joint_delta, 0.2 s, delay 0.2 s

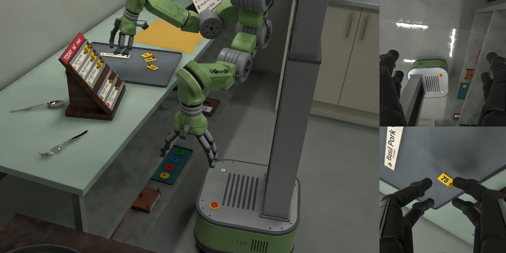R joints -21 15 30 76 130 125 25, 612 -21 104, 36 3 -93, -60 77 -21, 30, tips 18 -23 147, 18 23 147, -18 23 146, -18 -22 146. L joints 75 -21 81 54 119 149 -140, 186 583 90, 0 0 -100, 100 -8 0, 126, tips 18 74 147, 18 -74 147, -18 -74 147, -18 74 147. Torso joints 648. Base. Camera -12 1671 927, 15 -82 -56, -98 -21 4

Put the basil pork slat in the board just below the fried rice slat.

R622626442339490594600501t500500500i500500500m500500500r500500501 B500500500
